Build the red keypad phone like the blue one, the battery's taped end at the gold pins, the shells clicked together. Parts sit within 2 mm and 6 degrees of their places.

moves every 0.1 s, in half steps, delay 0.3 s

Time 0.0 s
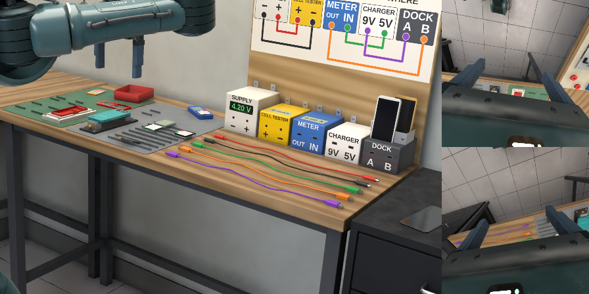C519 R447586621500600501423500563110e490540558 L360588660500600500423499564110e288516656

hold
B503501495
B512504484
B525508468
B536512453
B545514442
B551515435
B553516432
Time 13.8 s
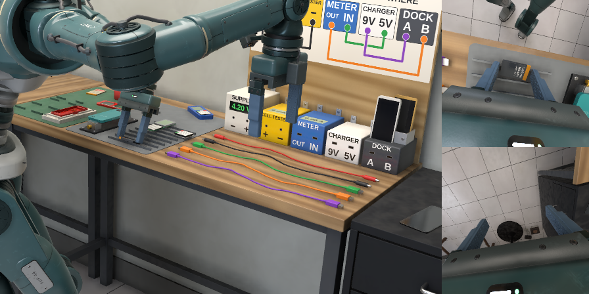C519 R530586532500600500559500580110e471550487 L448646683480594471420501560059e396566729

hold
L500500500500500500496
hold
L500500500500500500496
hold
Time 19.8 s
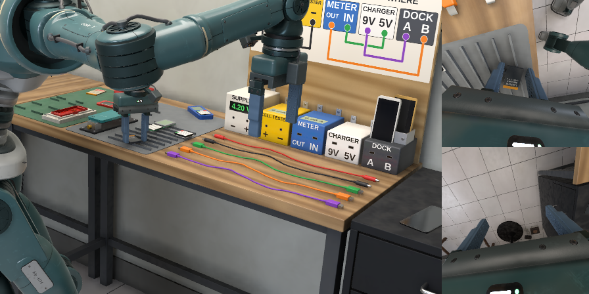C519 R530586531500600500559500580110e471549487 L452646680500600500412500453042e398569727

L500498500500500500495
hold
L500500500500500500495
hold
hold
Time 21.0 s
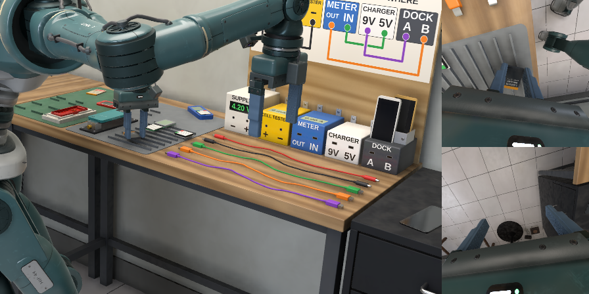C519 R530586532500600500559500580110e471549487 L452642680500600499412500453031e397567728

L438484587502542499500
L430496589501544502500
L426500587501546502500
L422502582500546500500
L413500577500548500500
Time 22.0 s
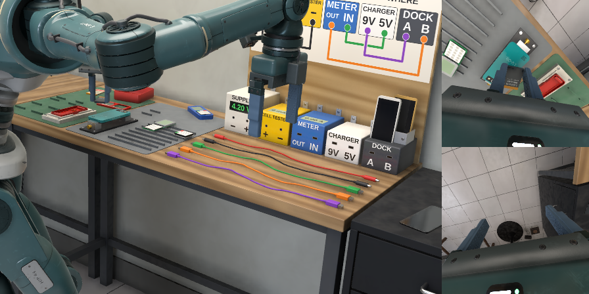C519 R530586532500600500559500580110e471549487 L420629716500600499401500517031e348553726

L424520533501534502500e454488462
L449538522501524502500
L473540513500512500500
L491532504500504500500
L498518501
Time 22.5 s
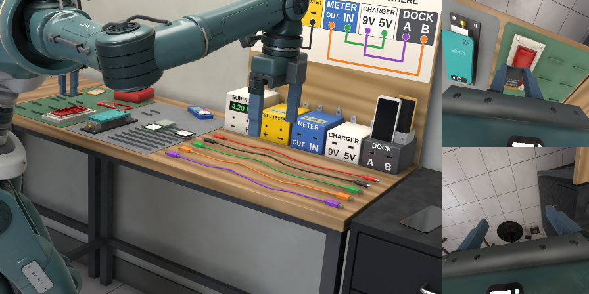C519 R529586531500600500559500580110e471550487 L395631729500600499415501553031e327549713

L500506500
hold
hold
L501510494489500519500
L500520490477500533500
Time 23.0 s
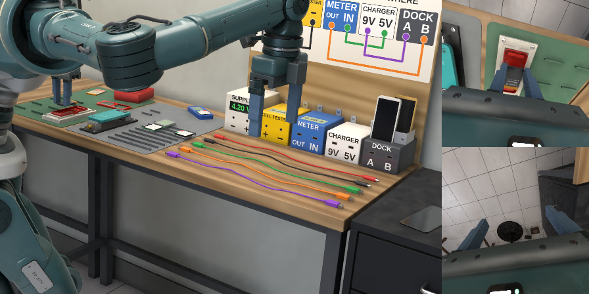C519 R530586532500600500559500580110e471549487 L391638731500600499418500558031e327548713

L501522494483500523500
L499516498
L499510498
L502506499
L506506501
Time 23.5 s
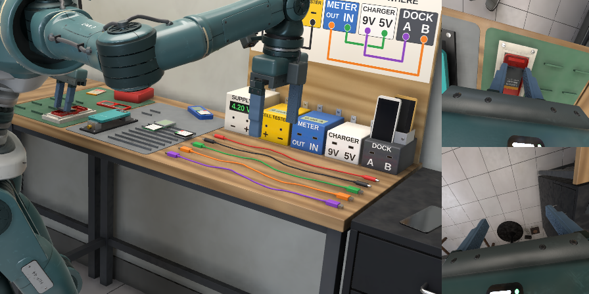C519 R530586532500600500559500580110e471549487 L391642730484598488419494558031e336550720

L507504502498502501500
L507502502
L508502501
L508504501501500494500
L506504501500500490500
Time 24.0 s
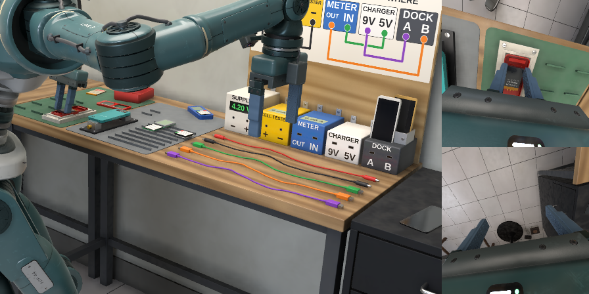C519 R530586531500600500559500580110e471549487 L392643730484598489419493558031e338551721

L503504500499500488500
L503504500499500488500
hold
hold
L503502500500502497510
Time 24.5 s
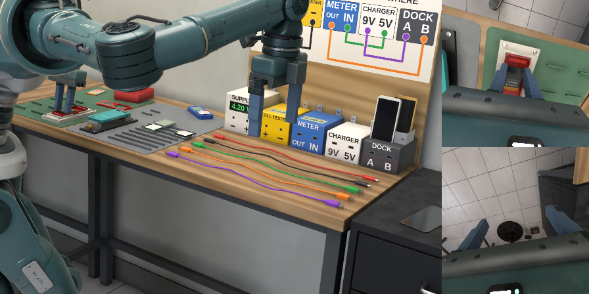C519 R530586531500600500559500580110e471549487 L392643730489599488418498558031e336550720

L503502500500502497508
hold
hold
hold
hold
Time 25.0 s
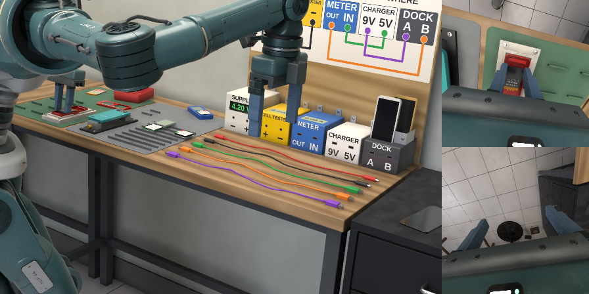C519 R530586531500600500559500580110e471549487 L392643730491599488418500558031e335550719

L503502500
L503498500
L503494500502500499495
L505494506506500495500
L508496514513500490495
L511500517516500488500
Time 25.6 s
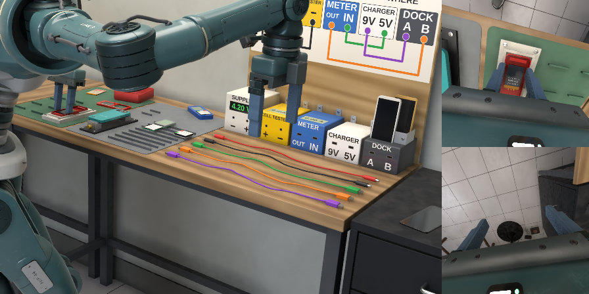C519 R530586531500600500559500580110e471549487 L392643730492599488419500558035e335550719

L509504516516500488495
L504510509510500493500
L501512504503500498495
L501512502
L500512500
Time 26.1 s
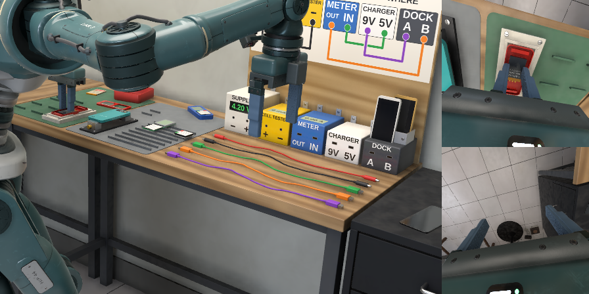C519 R530586531500600500559500580110e471549487 L394643733500600500419501558024e332549717

hold
hold
hold
L500496500
L502474499500500500540e484504489
L512444499
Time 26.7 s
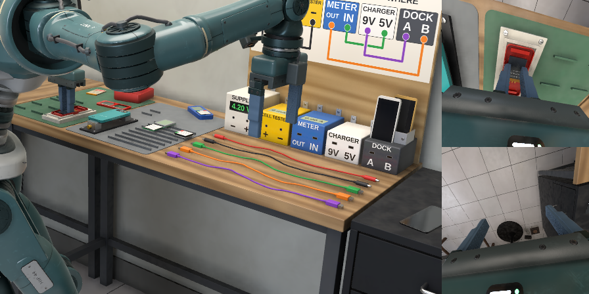C519 R530586531500600500559500580110e471549487 L394644734500600500419500558019e333549717

L526428498
L561446494
L596474490
L616490490
L619498487
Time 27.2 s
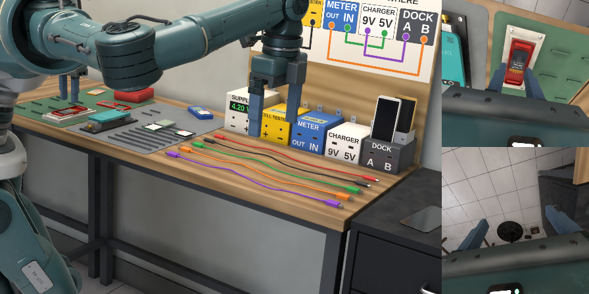C519 R530586531500600500559500580110e471549487 L397634734501600500419500558040e330549715

L616502487497500500500
L617502489
L617502489e612514525
L617500489e611506516
L616500490
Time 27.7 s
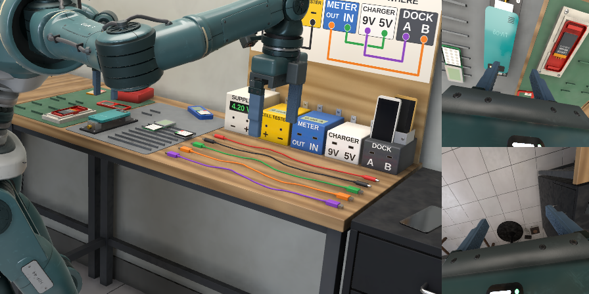C519 R530586531500600500559500580110e471549487 L426630731500600500419500558059e354554728

L611504488
L590518489
L570530492
L540534497
L517532499
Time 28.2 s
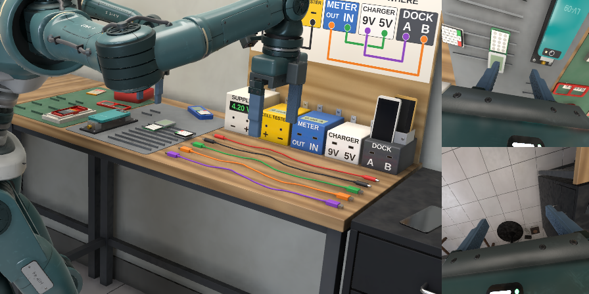C519 R530586531500600500559500580110e471550487 L458630728500600500419500558059e386557731

L503520500
hold
hold
hold
hold
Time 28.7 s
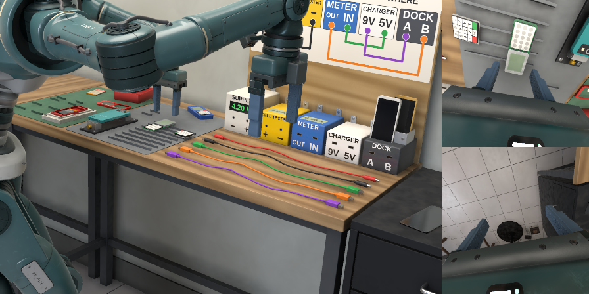C519 R530586532500600500559500580110e471550487 L469638726500600500419500558059e397561729

L492512493500502500496
L487524487
L486528485500500500496
L490526487
L494524492
L498520497
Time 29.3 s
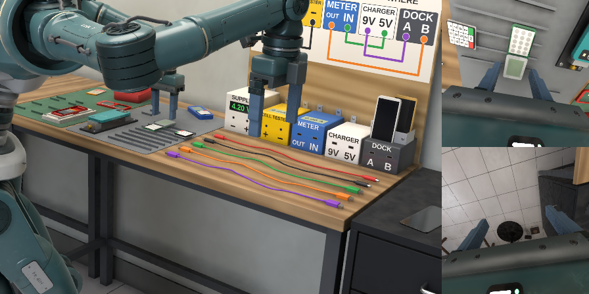C519 R530586531500600500559500580110e471550487 L467641725500600500419500559053e396562729

L500510500
hold
hold
L500500500500500500496
hold
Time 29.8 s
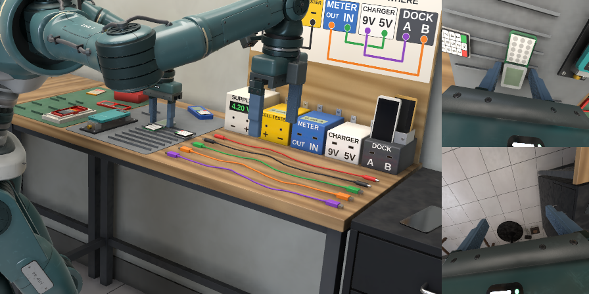C519 R530586531500600500559500580110e471550487 L466646723500600500419500559053e396564729

L500500500500500500496
L500500500500500500496
hold
L500500500500500500496
hold
L500500500500500500496
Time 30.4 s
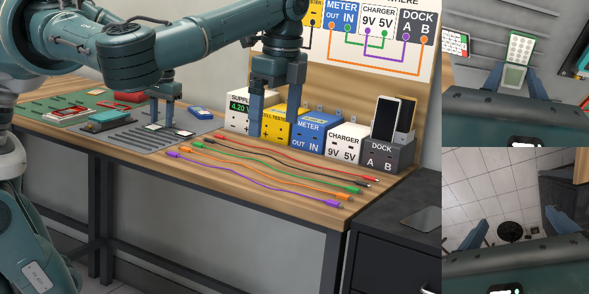C519 R530586531500600500559500580110e471550487 L466646723500600500419500559045e396564729

hold
L500500500500500500496
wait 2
L500482500
L498462501
L492442503
L478432504
L444444513
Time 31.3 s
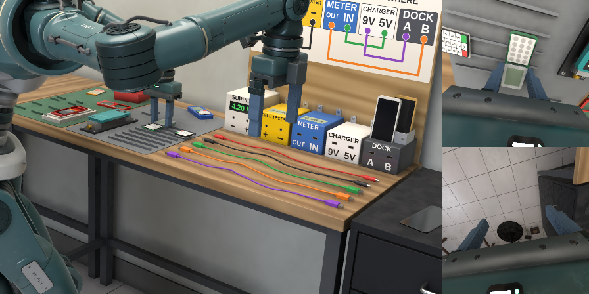C519 R530586532500600500559500580110e471550487 L466645723500600500419500559042e395564729

L410470521
L394488523
L389496522
L390500524
L388500525
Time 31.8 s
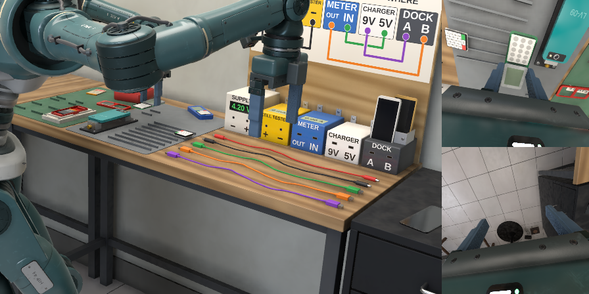C519 R530586531500600500559500580110e471550487 L454631726501600500419501559042e381558732

L388500525
L387500523
L391500523
L399504522501498502500
L418518518
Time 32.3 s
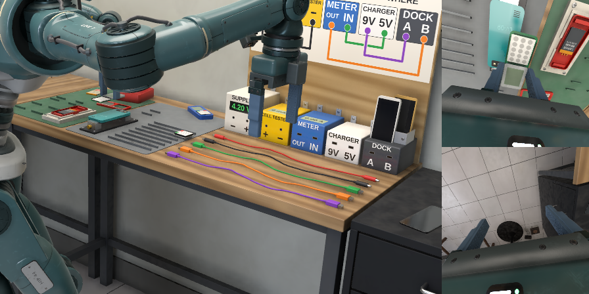C519 R530586532500600500559500580110e471550487 L423630733501600500419501559042e351554727

L441532512e467496480
L468536507
L488532504500500500500
L496520501
hold
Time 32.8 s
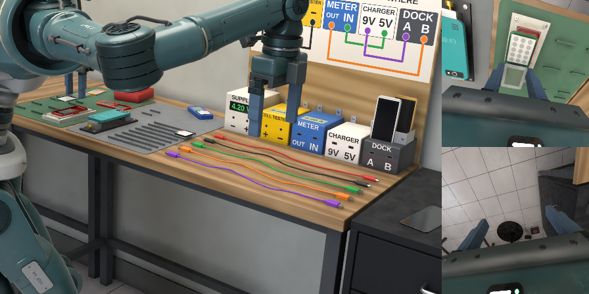C519 R530586531500600500559500580110e471550487 L399634737500600500419501558042e333550717

hold
hold
L500508503505500504500
L501516504512500506500
L501518502511500504500
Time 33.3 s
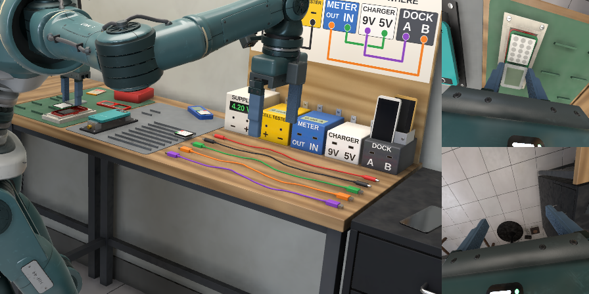C519 R530586531500600500559500580110e471549487 L397639738500600500419501558042e333550718

L500514500
L498510501
L500506500
L500502497
L501502494
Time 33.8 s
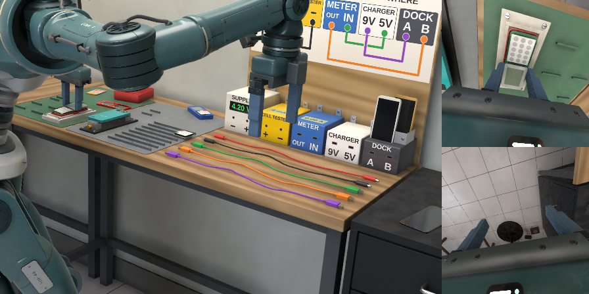C519 R530586531500600500559500580110e471549487 L397643739497600506419494558042e335550719

L502502493
L502502493
L502502493496500498500
L502504496492500496500
L502506496491500494500
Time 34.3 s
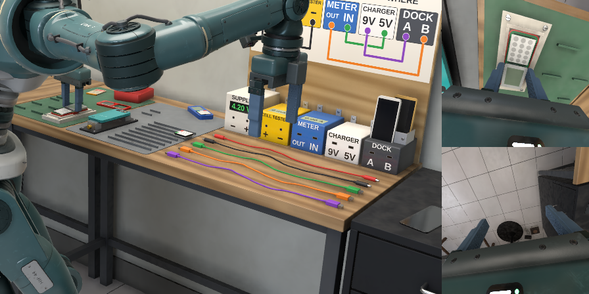C519 R530586532500600500559500580110e471549487 L397643738497600506419494558042e336550719

L500506497491500494500
L502504499
L501504502
hold
hold
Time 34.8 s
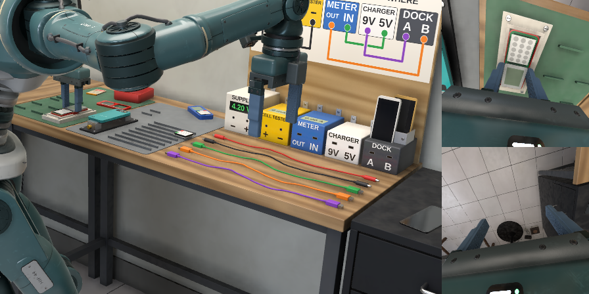C519 R530586531500600500559500580110e471549487 L397644738501600500419501558042e335550719

L501504502500500500510
L501504502500500500509
hold
hold
L498500501
L498484501
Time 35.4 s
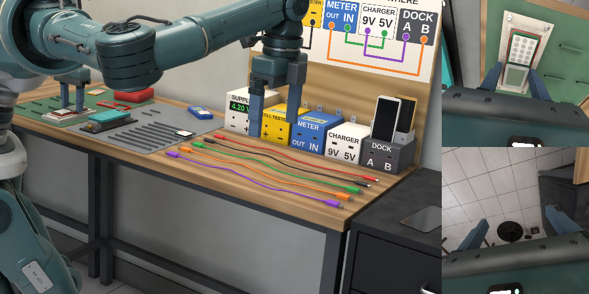C519 R530586531500600500559500580110e471549487 L398644738501600500419501558051e335550719

L500464500
L514440495500494500500
L531430489500484500500
L566450475498466501500
L598480460498450501500
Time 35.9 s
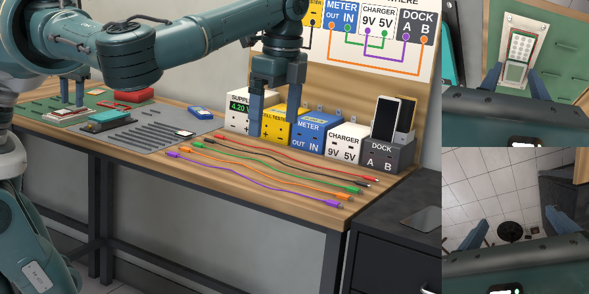C519 R530586532500600500559500580110e471549487 L397638738501600500418501557051e334549718

L613496454500444500500
L613500454499442498500
L613500454499442498500
L612502455500442500500e610514532
L613502454500442500500e615508523
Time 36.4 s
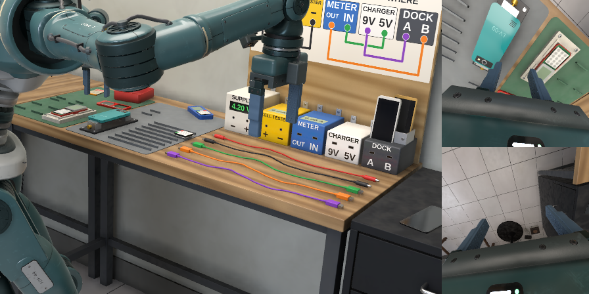C519 R530586532500600500559500580110e471549487 L420629729500600500402500522051e345552725

L613500454499442498500
L612502455499442498500
L612502455500442500500
L613500454500442500500
L609502455500444500500
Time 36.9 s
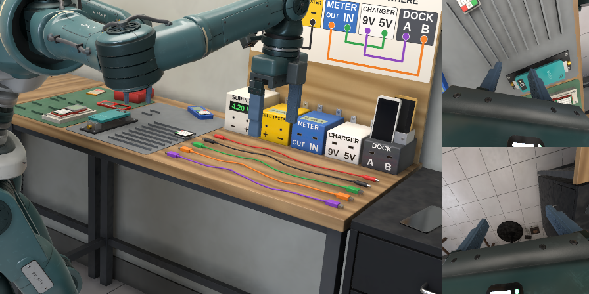C519 R530586531500600500559500580110e471550487 L451629716501600500405500468051e377556732

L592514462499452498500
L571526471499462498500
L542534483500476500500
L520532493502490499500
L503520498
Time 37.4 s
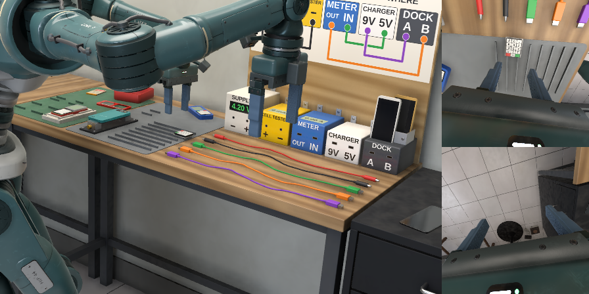C519 R530586531500600500559500580110e471549487 L479631705500600500432500426051e407561726

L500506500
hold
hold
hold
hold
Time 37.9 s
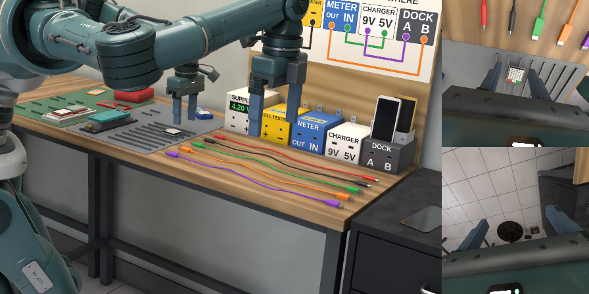C519 R530586532500600500559500580110e471550487 L483636703500600501438501421051e413564723

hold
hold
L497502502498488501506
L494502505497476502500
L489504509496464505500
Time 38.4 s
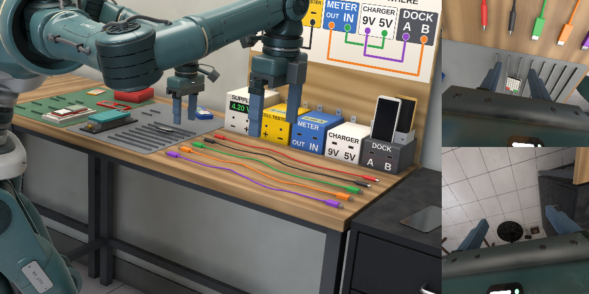C519 R530586531500600500559500580110e471550487 L483636703500600501438501421051e413564723

L486504511495452506500
L484504512494446509500
L484504512494446509500e497498502
L486504511497448510500
L486504511497446510500
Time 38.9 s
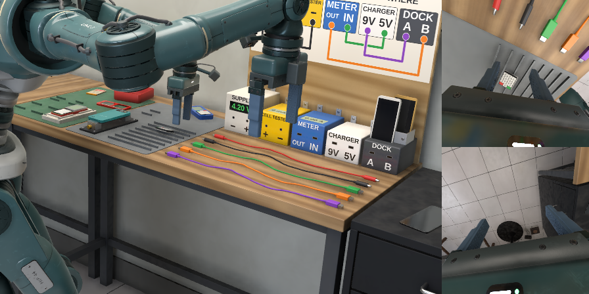C519 R530586531500600500559500580110e471550487 L481637705497600497466496406057e411565723

L486504511497446510500
L484504512499448511500
L484504512500448513500
L486504511500446513500
L486504511500446513500
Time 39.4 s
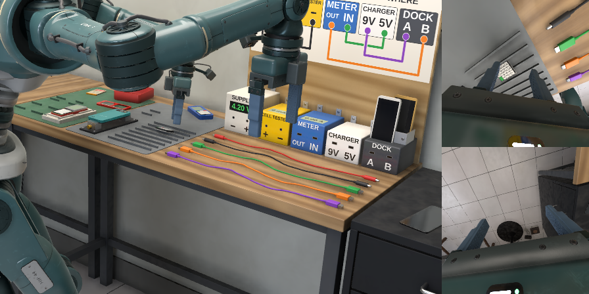C519 R530586532500600500559500580110e471549487 L477638708491599490517492402057e410565724

L484504512501448514500
L484504512501450514500
L487502510501454514500
L490502507501462512500
L494502505500476507500
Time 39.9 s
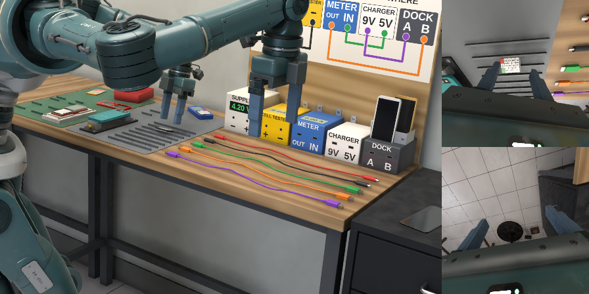C519 R530586532500600500559500580110e471549487 L472639712485598484564497423057e408566724

L495500504501488504500
L498500501
hold
hold
L499512496494500499496
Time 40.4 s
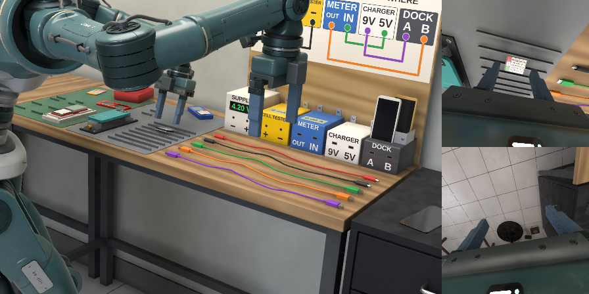C519 R530586532500600500559500580110e471549487 L470640713482597481581504442057e408567724

L497524492490500500500
L494528492493500500500
L495522494497500500500
L498512497
hold
L500500500500500500497
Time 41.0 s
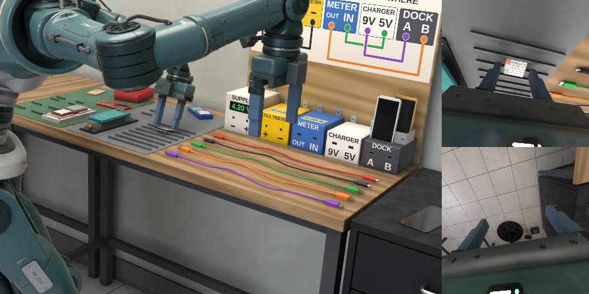C519 R530586532500600500559500580110e471549487 L470644712482596477581501441053e408569724

L500500500500500500496
hold
L500500500500500500496
hold
L500500500500500500496
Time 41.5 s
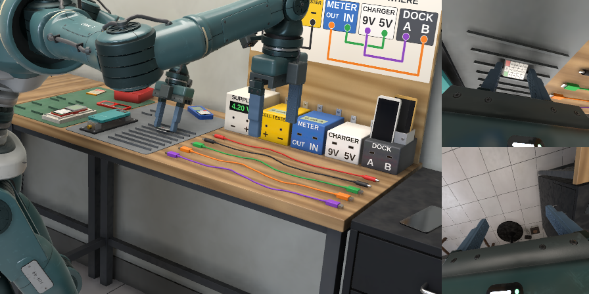C519 R530586532500600500559500580110e471549487 L469645712482595476581501441049e408570724

hold
L500500500500500500496
hold
L500500500500500500496
hold
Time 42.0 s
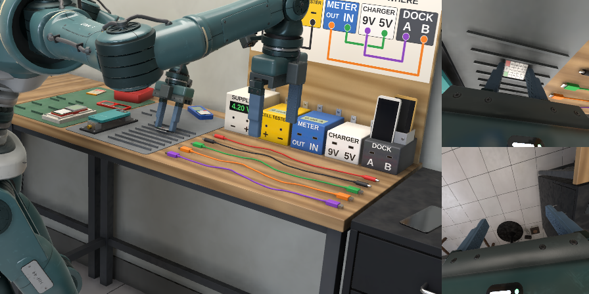C519 R530586532500600500559500580110e471549487 L469645712482595476581501441042e408570724

hold
L500484500
L500464500
L497442502499502498500
L484430505499510496500
L450442513500528490500e442462527
L417464520501546484500
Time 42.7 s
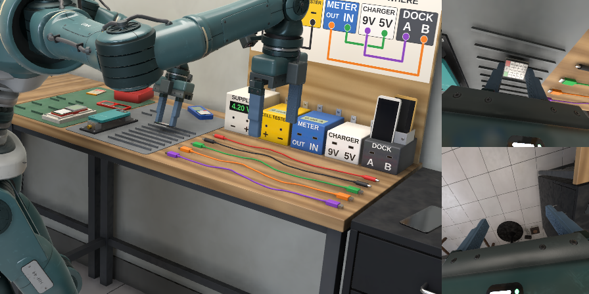C519 R530586532500600500559500580110e471549487 L469640711482596476581500441041e407568724

L398484525499556483500
L392494527501560482500
L394500526501562482500
L392500527502562483500
L392500527505562486500
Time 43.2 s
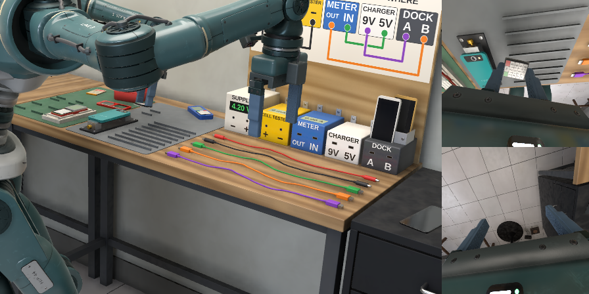C519 R530586532500600500559500580110e471549487 L450629716487598482554492416041e387560731

L392500527505562486500
L392500527506562488500
L392500527507562490500
L394500526507562490500
L400504524507560492500
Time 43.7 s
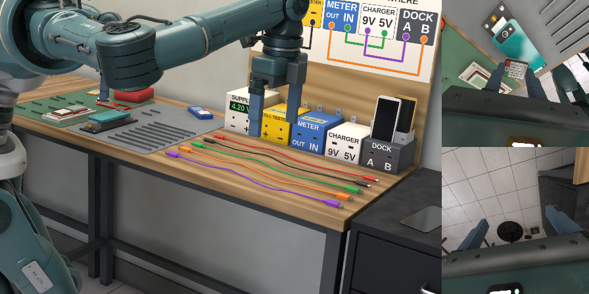C519 R530586532500600500559500580110e471549487 L421630724494599491496491400041e355555728

L417518520506548495500e436480453
L442530517505534496500
L470534510503520498500
L485532504502510499500
L496518501
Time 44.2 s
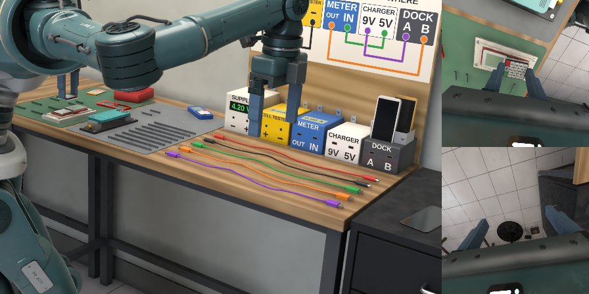C519 R530586531500600500559500580110e471549487 L395633730500600499448499415041e329546715

L500506500
hold
hold
L500510500505498504500
L500518503511498504500
L501518502
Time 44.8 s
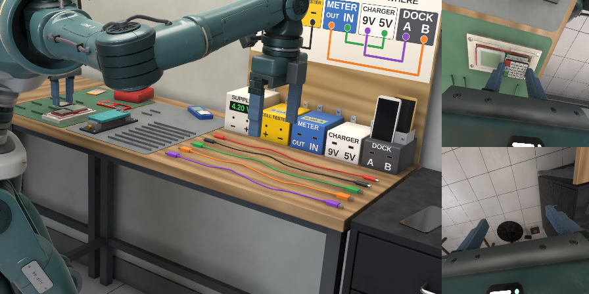C519 R530586531500600500559500580110e471549487 L392638731501600500442501419041e328546714

L500514500
L498510501
L500506500
L500502497
L500502493
